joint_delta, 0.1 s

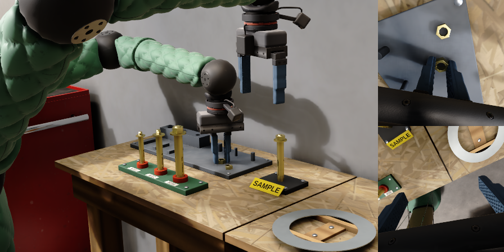R joints -12 127 27 111 127 -86 33, 620 -418 250, 0 0 -100, 0 -100 0, 110. L joints 102 20 -95 103 100 -86 -25, 699 -96 14, 0 0 -100, -96 28 0, 18. Torso joints 510. Camera -20 -1440 506, 41 87 -26, 90 -44 -5

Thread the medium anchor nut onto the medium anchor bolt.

L503500501500504498527482
